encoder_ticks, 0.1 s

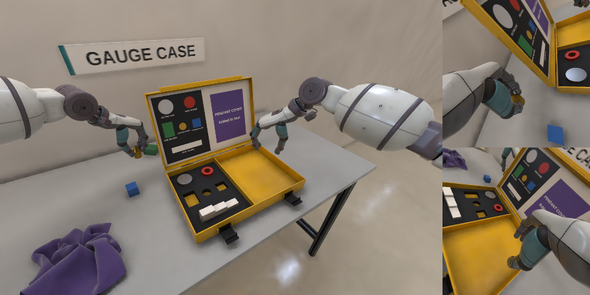R joints 108 46 -73 86 98 -64 -29, 829 -180 131, 0 -1 -100, 44 90 -1, 55, tips 22 20 153, 30 96 154, 6 96 154. L joints 136 59 -114 95 91 -42 11, 824 319 127, -1 -1 -100, -90 44 0, 21, tips 22 -38 153, 34 -79 154, 9 -79 154. Torso joints 392. Base. Head 0 35. Camera 239 -1 540, 82 0 -57, -1 -100 0
3278,2574,1214,3028,3158,1315,1718,55,22,20,153,30,96,154,6,96,154,3596,2716,747,3128,3085,1570,2173,21,22,-38,153,34,-79,154,9,-79,154,392,0,0,2048,2044,2443

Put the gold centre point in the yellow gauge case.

3278,2574,1213,3028,3158,1315,1718,55,22,20,153,30,95,155,6,96,154,3632,2782,720,3230,3040,1559,2221,6,23,-55,147,32,-71,152,9,-70,151,392,0,0,2048,2044,2443
